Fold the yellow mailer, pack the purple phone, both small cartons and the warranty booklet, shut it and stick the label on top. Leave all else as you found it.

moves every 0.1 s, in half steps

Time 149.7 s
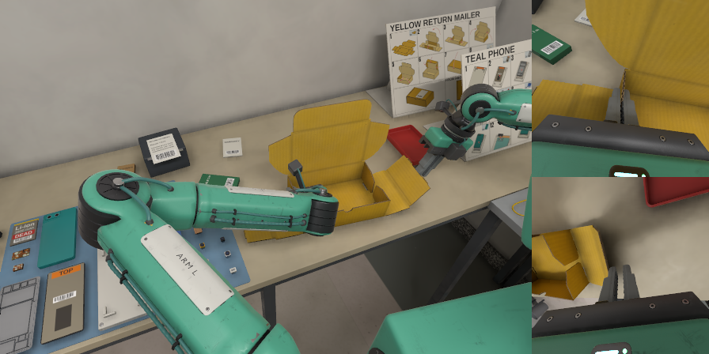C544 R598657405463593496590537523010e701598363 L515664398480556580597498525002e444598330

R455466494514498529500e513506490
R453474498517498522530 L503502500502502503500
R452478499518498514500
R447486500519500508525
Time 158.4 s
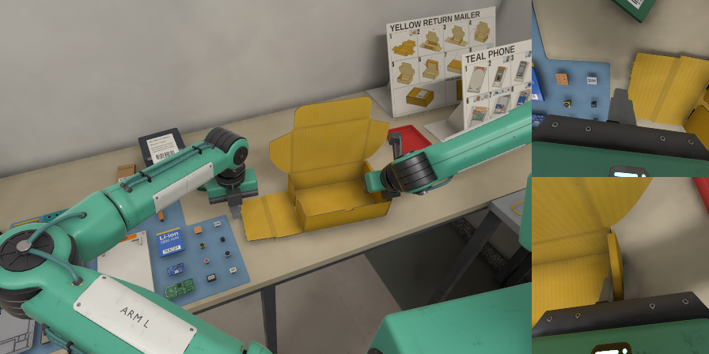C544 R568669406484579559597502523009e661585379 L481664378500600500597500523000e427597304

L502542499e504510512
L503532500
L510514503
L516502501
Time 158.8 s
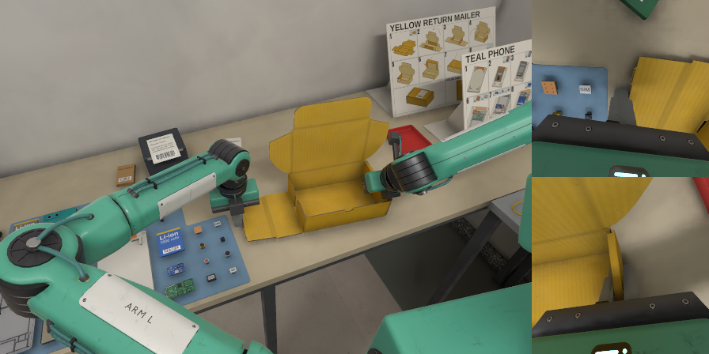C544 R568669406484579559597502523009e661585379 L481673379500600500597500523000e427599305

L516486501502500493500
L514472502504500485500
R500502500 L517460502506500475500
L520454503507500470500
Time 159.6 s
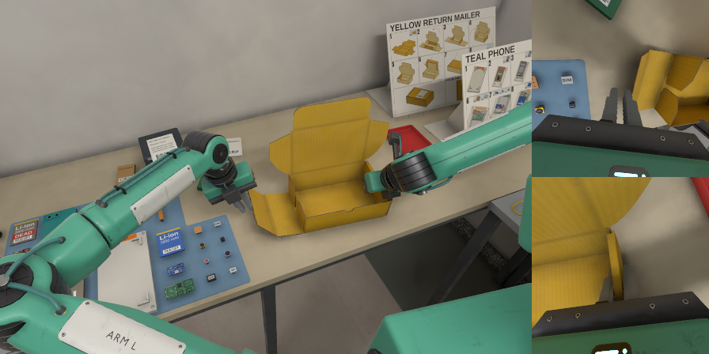C544 R568669406485579559597501523009e661585379 L488660380530595510593468521009e422603295

L543462510525502476500
R499502498504500499500 L541468514525502484530
L544476519524502492500
R500502500503500500500 L545482524522502499525
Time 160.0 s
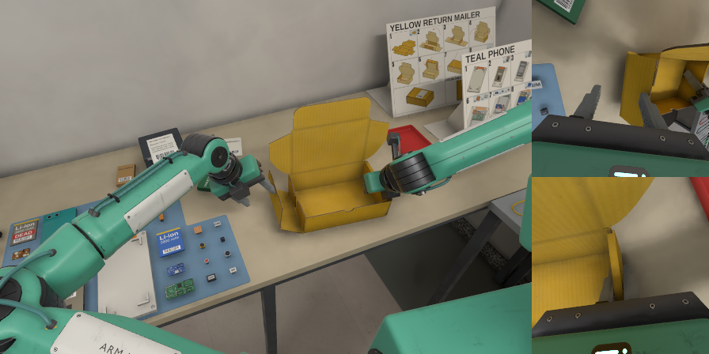C544 R568669406486579559597500523009e660584380 L497652384544586526587452512061e421603292

L552490526520500503500
L560498527520500503503
L564506525518500504500e518488544
L562510523515500504495e523482548
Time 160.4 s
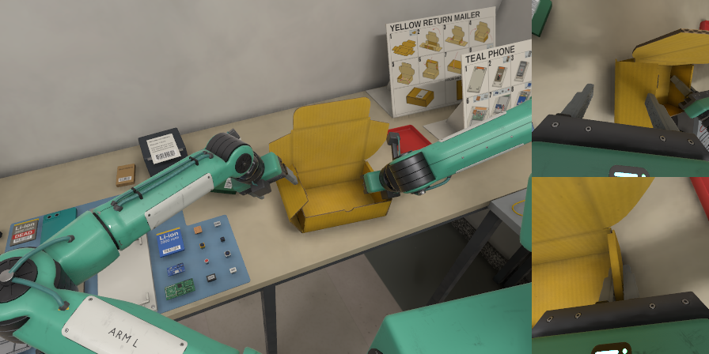C544 R568669406486580559597500523009e660584380 L509651389543582538588452505082e424602299

L554516519514500505500e521490544
L545522514511500504485e516500538
L537522502509498506500e517496532
L532514493509496508491
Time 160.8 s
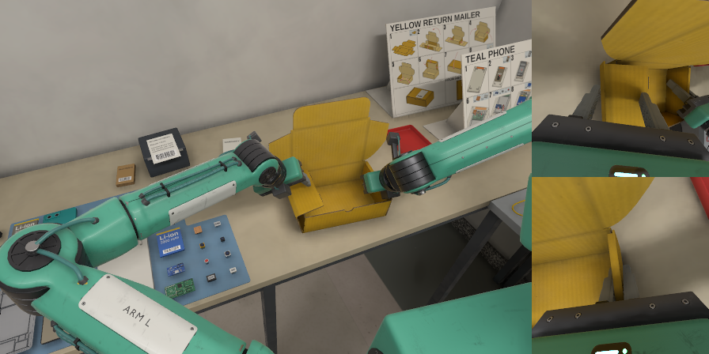C544 R568669406486580559597500523009e660584380 L518655392540580545589455501062e427600307

L526508491506494515500
L515508494502490523494
L506510501503486530500
L499510506502482533494
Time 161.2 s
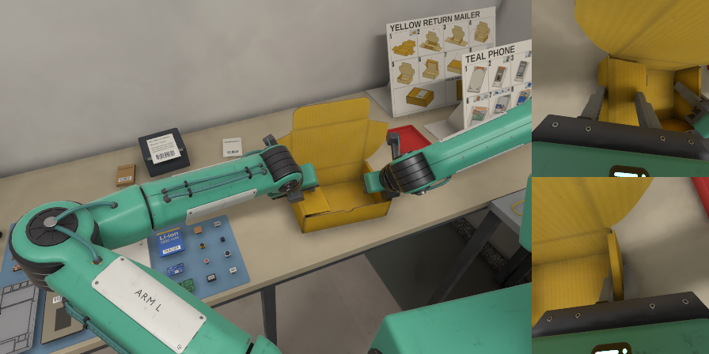C544 R568669406486580559597500523009e660584380 L522657391524583550595469506048e432595313

L496512508502482533500
L497516510504482535496
L496522511505482534500e553474557
L496528511507484530495e551484554
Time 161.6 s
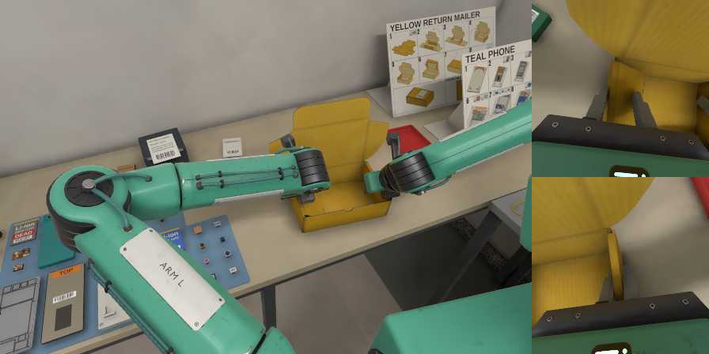C544 R568669406486580559597500523009e660584380 L521660393497584554598492518039e442588324

L493534510512490519500e530504537
L492540509512496513500e518518527
L482530503506498521500e521506524
R499500498 L479512498499500528484e528488524
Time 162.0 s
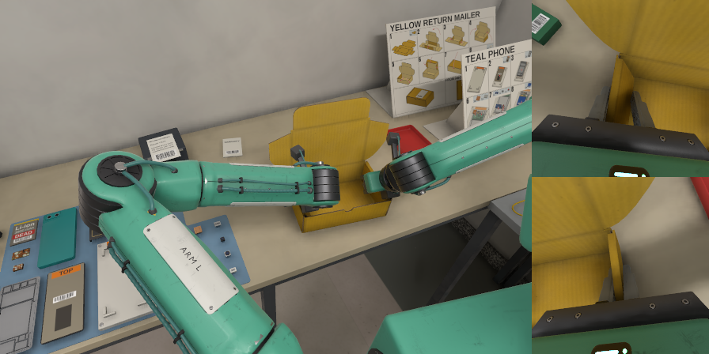C544 R568669406486580559597500523009e660584379 L518667395482579559597505523034e448589331

L485500496496500521500
L488504497
hold
hold
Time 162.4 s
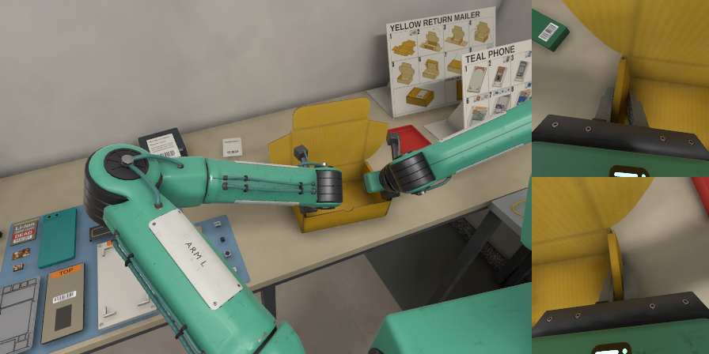C544 R568669406486580559597500523009e660584380 L517666395478578559597511522022e450587332

hold
L494504499496498505490
L494504499498498504490
L496504498498498504491
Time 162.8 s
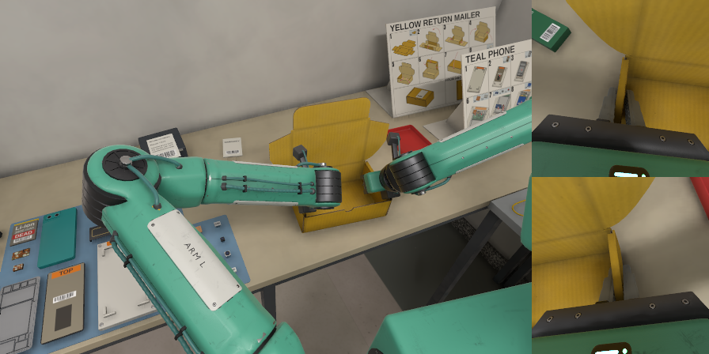C544 R568669406486580559597500523009e660584380 L516666394477578559597512522015e449587331

L499504498498498504493
L500504500498498504493
L500504500496498505493
L500504500498498501493
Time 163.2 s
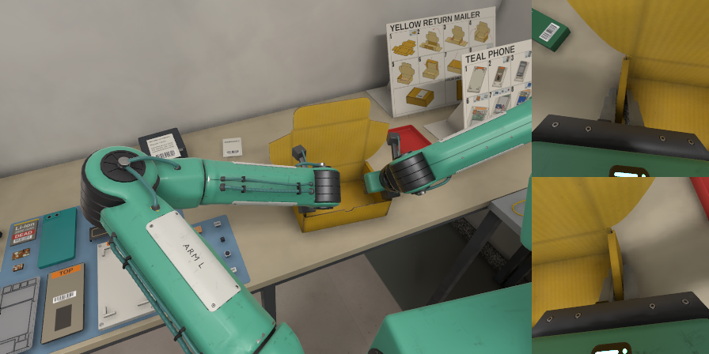C544 R568669406486580559597500523009e660584380 L516666394479578559597510522013e449587331

L500504500499498496500
L500504500501496492500
L500504500503496490495
L500504500502496493495
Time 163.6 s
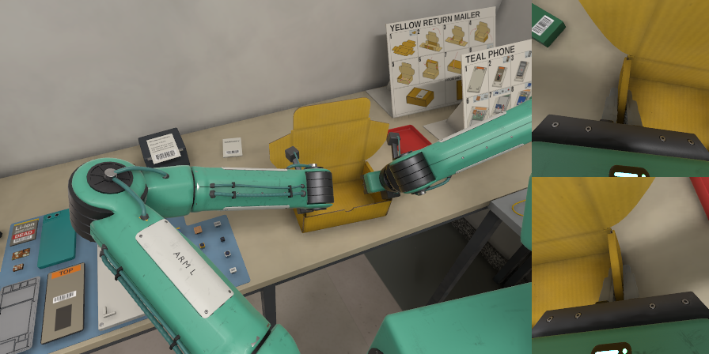C544 R568669406486580559597500523009e660584380 L516667395486579560598500522009e445590328

L500504500500498497495
hold
hold
R500498500500500500500
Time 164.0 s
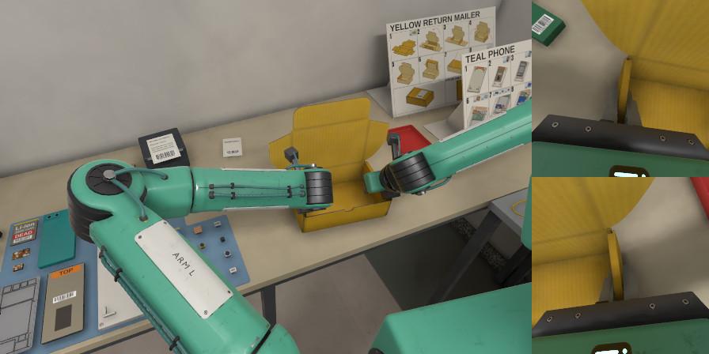C544 R568669406486580559597500523009e660584380 L517667395486579560597500522009e444591328

hold
hold
hold
R500498497501500502513 L500510500
L500518500
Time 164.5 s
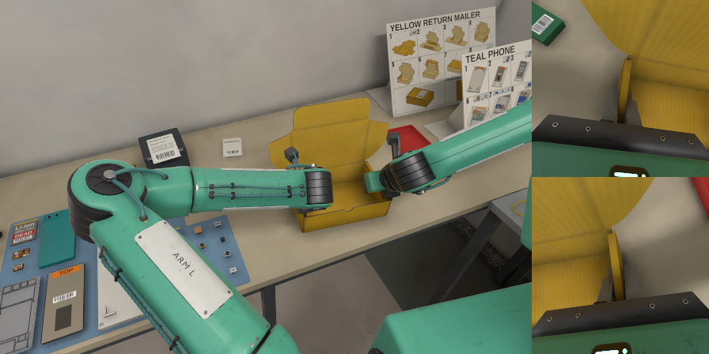C544 R568669406486580559597500523022e660584380 L517667395486579560597500522009e444591328

L500526500
R501502502502500499500 L500534500
R500512503 L499540498
R498522501503500500500 L499542498497498500510
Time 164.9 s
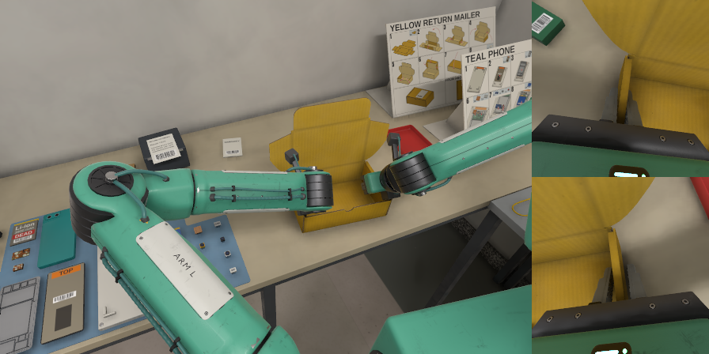C544 R568669406486579559597500523022e660584380 L517668395486578561597500522009e444592328

R498522501 L499538498497498500504
hold
hold
L496520505
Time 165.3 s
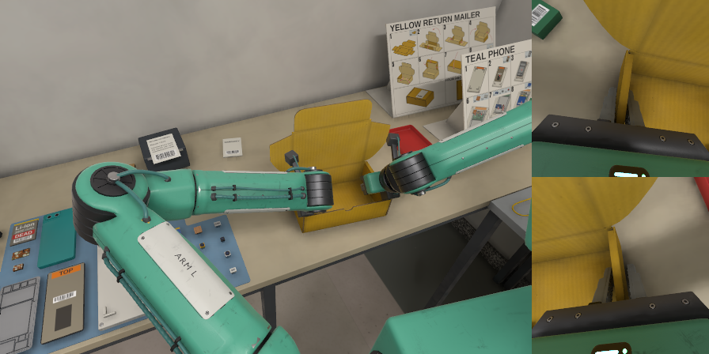C544 R568670405486580558597501523022e660585380 L517670394487580558597500523014e445593329

L496520505
hold
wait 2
R501502504506502501506 L496502505507500502512
R501484502506502501508 L497482502507500502517e502488496
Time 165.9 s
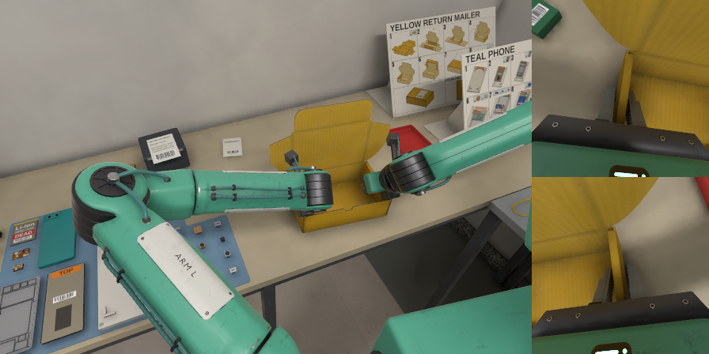C544 R568670405486581557597501523024e660585380 L517670394487580558597500523026e444593329

R504458495 L500456493
R506436478 L505432476
R508420464 L508418461503500500500
R513422460502502499504e518450474 L510416453497500500500e494452469
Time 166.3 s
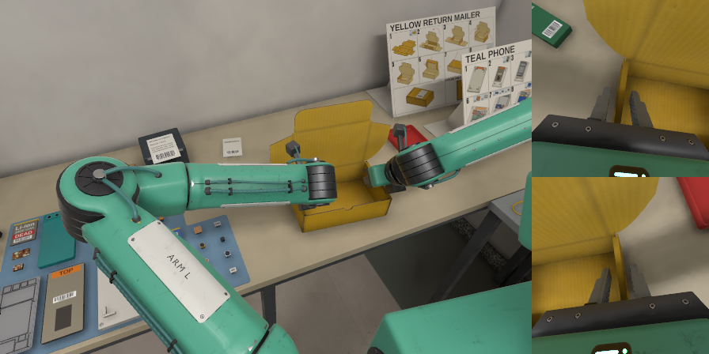C544 R569658402486579560597500522030e663578376 L517658390486579560597500523031e443586324

R531434474497510500500e528458471 L501430439482500496500e488456457
R556452491493520500509e544474472 L491446419464500492500e476468448
R587474512487534502500e564494475 L483462398443502488500e467486442
R612488529481548502510e574508475 L477470380431504485500e463498440
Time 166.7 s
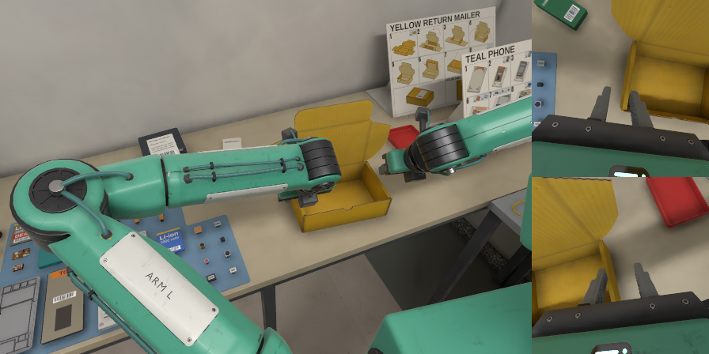C544 R580648400494582557600502509043e672572370 L516646374490591540598500522031e439579313

R619498538480552503500e574518475 L474472372431504485500e462510443
R616500541478554504508e565520476 L474470379439504486500e467514450
R601498551481552504500e548520484 L485480421461502492500
R584498562481552504507e528518494 L495492466
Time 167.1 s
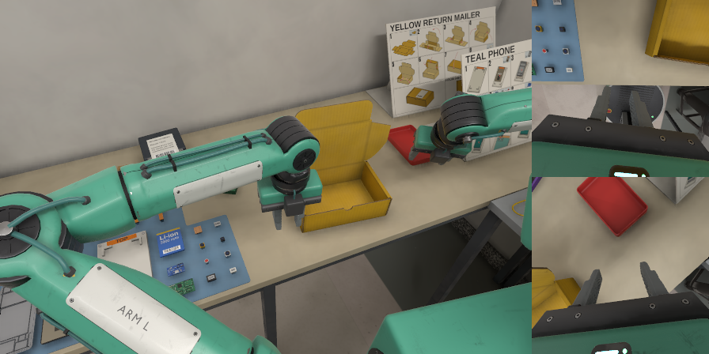C544 R603647409510589543596503471061e686576365 L511641352500600502598500520031e432581303

R565500576482550506500e505518506
R546500588484548509507e486518518 L500500500
R526498601486546511500e464516529
R510496610488546511506
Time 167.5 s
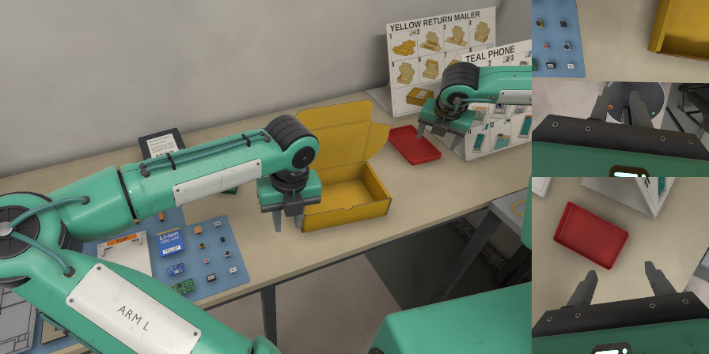C544 R613647425517594528582503443075e684579368 L511641352500600500598500520031e432581303

R501496614490544513500
R497496615490544513507
R496496618491544514500
R495496614491542512506
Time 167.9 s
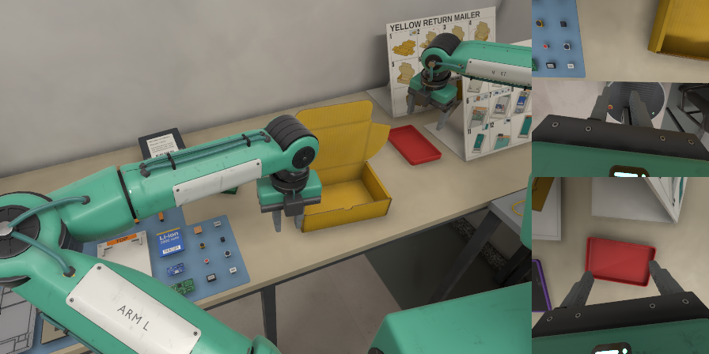C544 R613647452514598512555502417088e669585377 L511641352500600500598500520031e432581303

R497496595493536510500
R495498574496528508500
R497498562498524507500
R497496555496520505500
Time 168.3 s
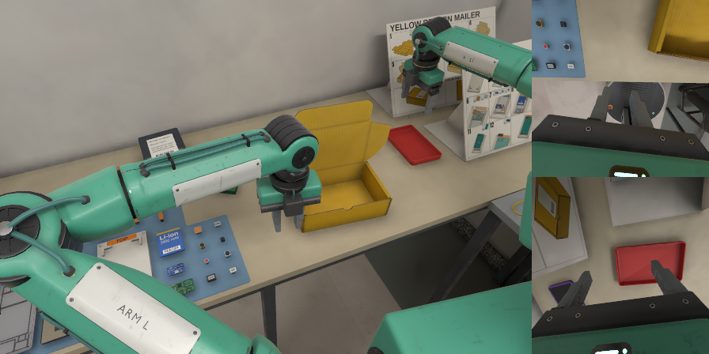C544 R613647470510599504535500406094e650593384 L511641352500600500598500520031e432581303

R497498532
hold
R502498496503500500500
hold
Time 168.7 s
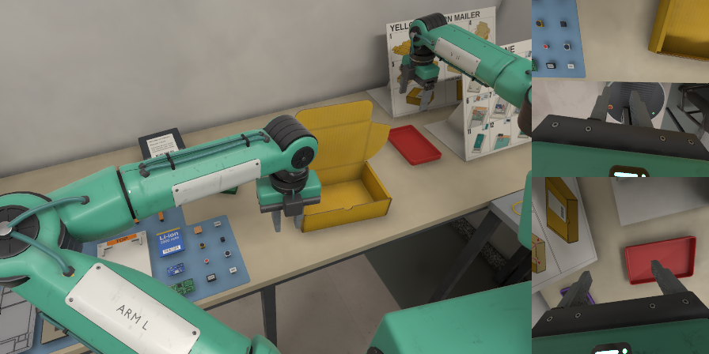C544 R612647474508600502530500405094e642596386 L511641352500600500598500520031e432581303

hold
R499500498
hold
hold
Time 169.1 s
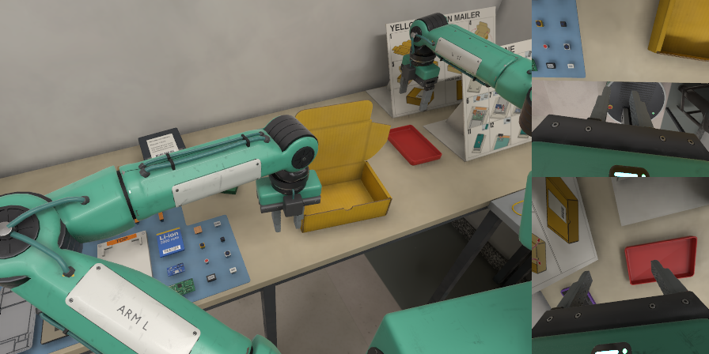C544 R612647475508600503530500405094e642596386 L511641352500600500598500520031e432581303

L500498497
hold
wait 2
B504500506
B515501520
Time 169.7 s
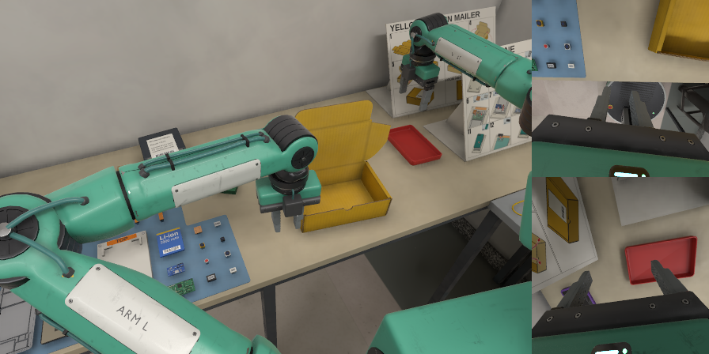C544 R612647475508600503530500405094e641596386 L510641352500600500598500520031e431581302

B529503537
L494504505499500498500 B537504548
L495504504 B539504551
B533503544
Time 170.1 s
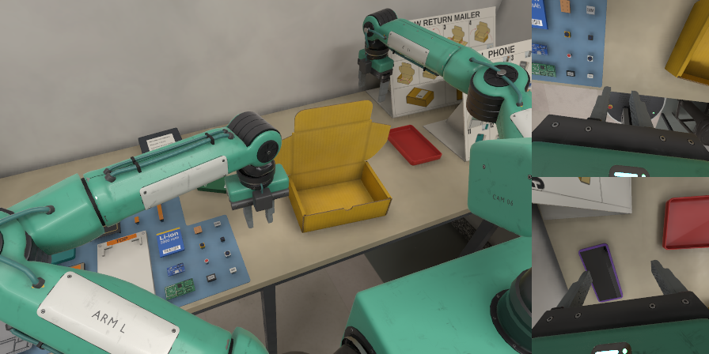C544 R579648491508600503542500409094e620597406 L494641356500600500595500532031e423581297

B521502528
hold
hold
hold
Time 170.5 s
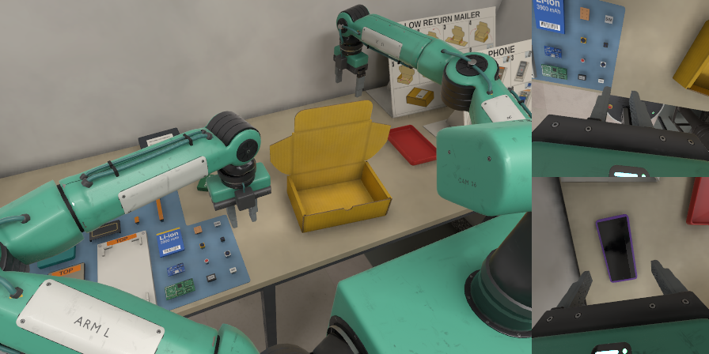C544 R566647495508600504546500411094e612596413 L488641356500600500593500537031e419581293

hold
hold
hold
hold
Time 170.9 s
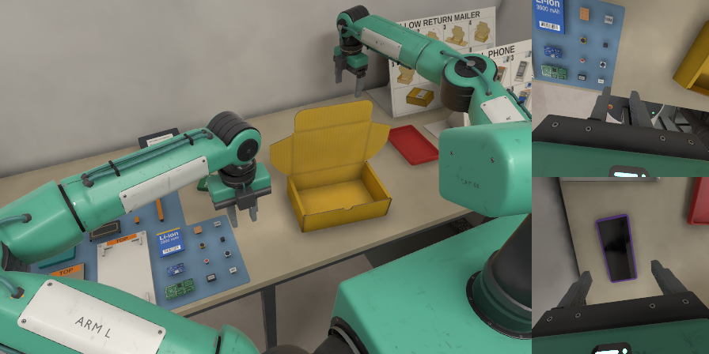C544 R566647495508600504547500411094e612596413 L488641356500600500593500537031e420581294

hold
hold
hold
R501528502
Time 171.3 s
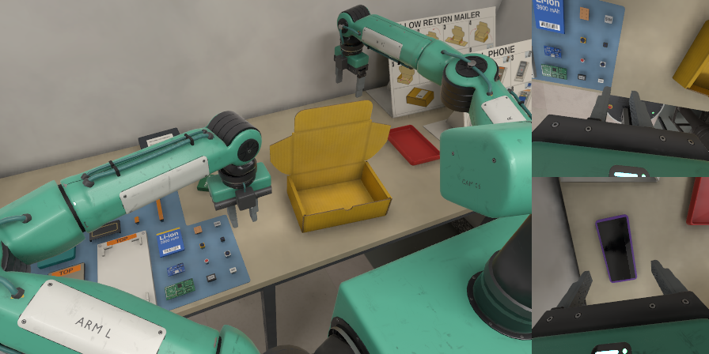C544 R567647495508600504546500411094e612596413 L488641356500600500593500537031e420581294

R504558505500502500500
R505574506
R504570505
R501564502
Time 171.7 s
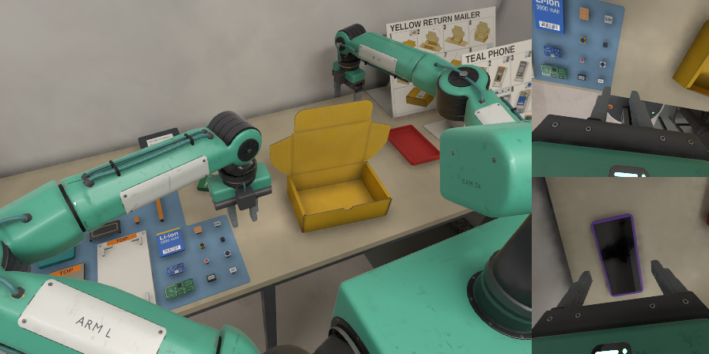C544 R567662497508600504546500411094e611603414 L488641356500600500593500537031e420581294

R500560497
R502548496
R503534498
R503516498
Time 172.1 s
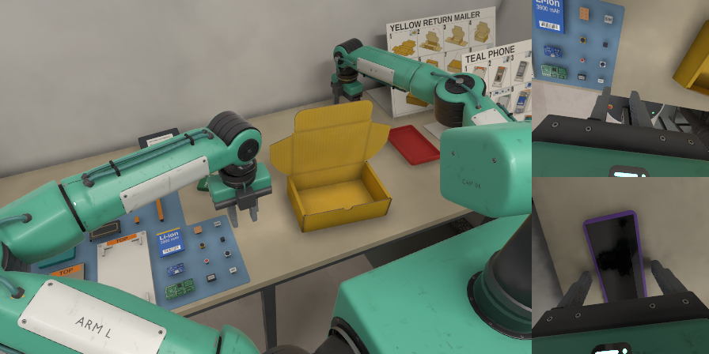C544 R567671497508600504546500411094e612608415 L488641356500600500593500537031e420581294

hold
hold
R502498496500500500485
hold
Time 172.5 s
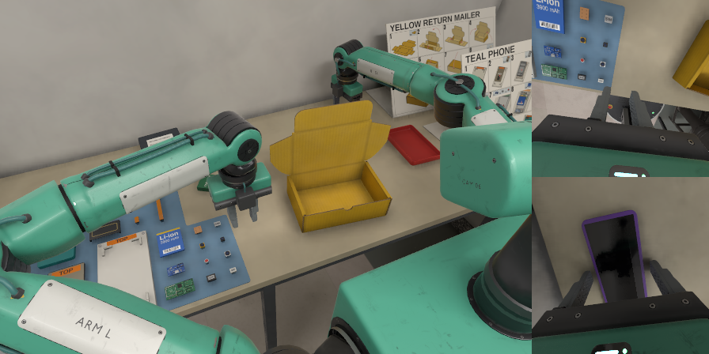C544 R567672497508600504546500411081e612609415 L488641356500600500593500537031e420581294

hold
hold
R500498497500500500484
hold
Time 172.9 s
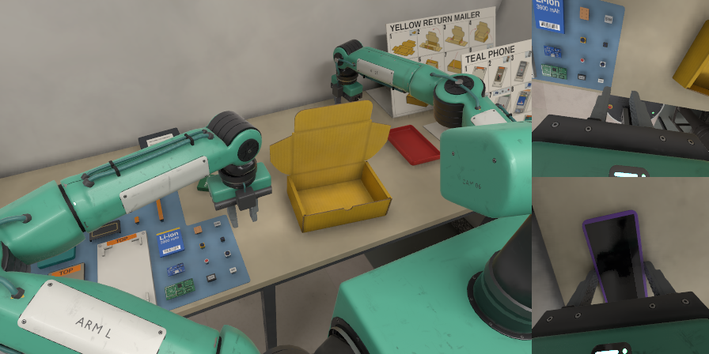C544 R567672497508600504546500411074e612609415 L488641356500600500593500537031e420581294

hold
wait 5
R504498495
hold
hold
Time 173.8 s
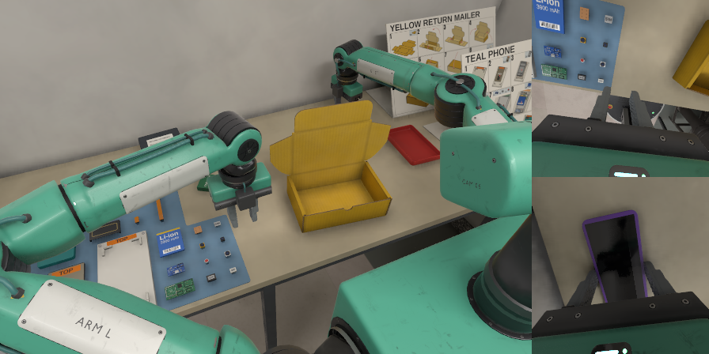C544 R567672496508600504546500411074e612609415 L488641356500600500593500537031e420581294

hold
R502466496 L484502542501474502511
R502434496 L465506586504448502522
R502406496 L456510608505438504500e520492553
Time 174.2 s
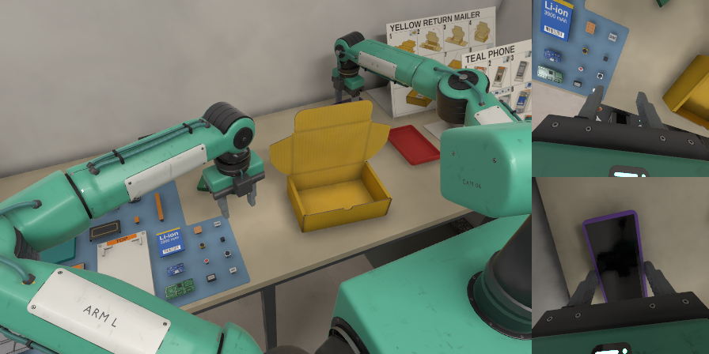C544 R567664496508600504546500411074e612606415 L484642367499600501582500557053e421581298

R506398491 L455510606505436504509e525490556
R520408473500502500500 L455506606504436505500e529492561
R537434450 L455506606504436505509e531496564
R555466426500504500500 L458508604505438506500e533498568
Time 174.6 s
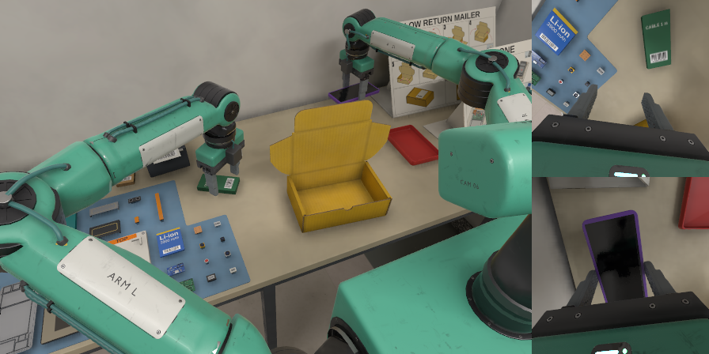C544 R572647490508600504545500411074e622595413 L474644390495600501548501588071e426579309

R565488411500504500500 L460508600505440506504e536500568
R573498397498506501500e635472473 L460508600504450505500e539506571
R575500391498506501500e629478465 L459508601502460503500e541512572
R577502389498506501500e623488460 L470504570504476502500
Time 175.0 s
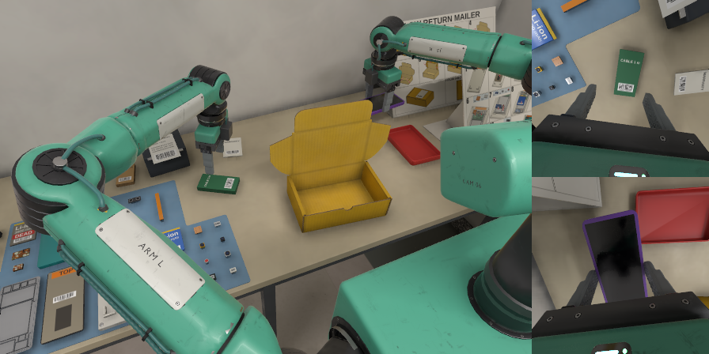C544 R586647469508600505541501409074e651587408 L466646411492600500517501599075e434580323

R577502389497506500500e615498456 L487502530
R577500387497506500500e610506453 L497498502
R577500387497506500500e606512448
R577502389497506500500e598514444
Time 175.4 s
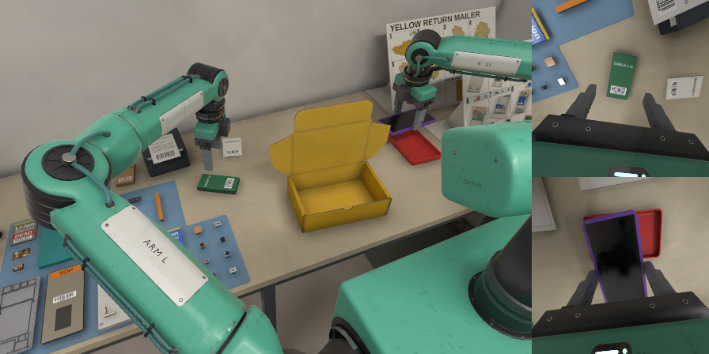C544 R603648447508600504538501407074e676587397 L465646412492600501515500599075e435580325

R575502391499506498500
R567502392499506498500
R557500392
R533500398497504500500
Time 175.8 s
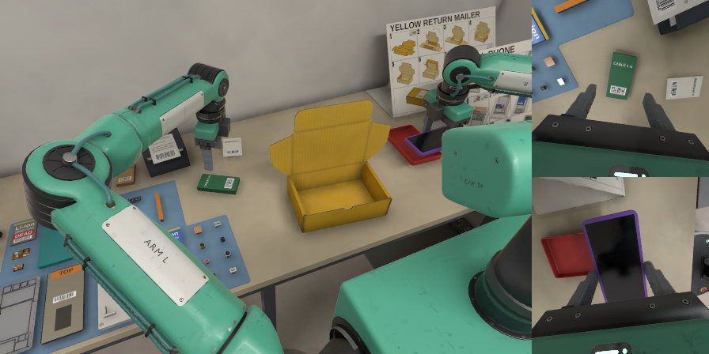C544 R616648425508600504535501406074e694593384 L465646412492600501515500599075e435580325

R507500402497506500500e530510473
R470500407500506500500e499488496
R441498412500506500500e473470518
R415498421500506500500e441456542
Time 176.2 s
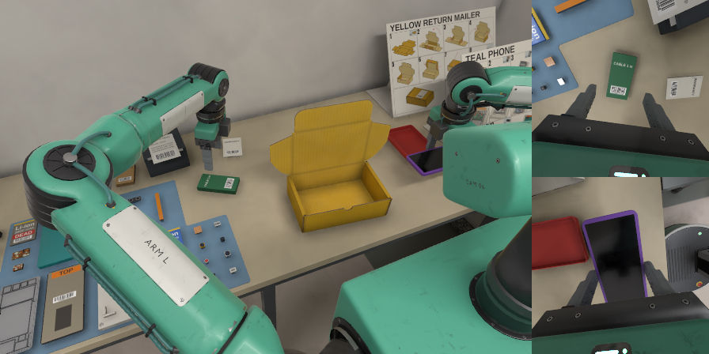C544 R609648407508600503530501405074e696592382 L465646412492600501515500599075e435580326

R399498429497506500500e419448556
R386498438498504501500e396440561
R382498449500504500500e380440560
R376496461500504500500e368446557
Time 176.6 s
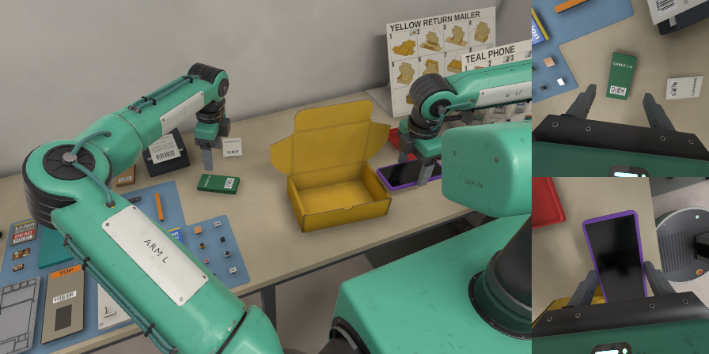C544 R586648395509600503527500404074e676580393 L465646412492600501515500599075e435580326

R374496472498504501500e364456549
R370496483500504503500e363466541
R367496490e360476533
R367496493501502502500e359484526
